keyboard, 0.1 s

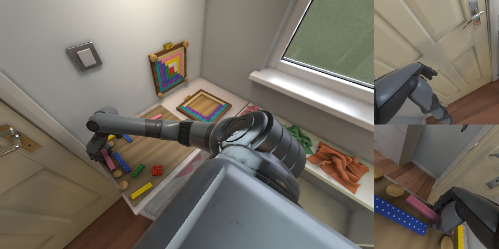R -391 613 304, 0 100 1, -75 1 -67, 19, tips 16 28 124, 25 64 125, 6 63 125, -13 40 66. L -644 402 -154, 0 100 0, 77 0 -64, 96, tips 17 13 122, 29 -106 123, 6 -107 125, -18 -107 121. Base. Head -50 51. Camera 639, 0 78 63, 100 0 0

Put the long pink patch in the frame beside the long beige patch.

R> x15 thumb 0 5 -1 index 0 -2 0 middle 0 -2 -1 ring 0 0 -1
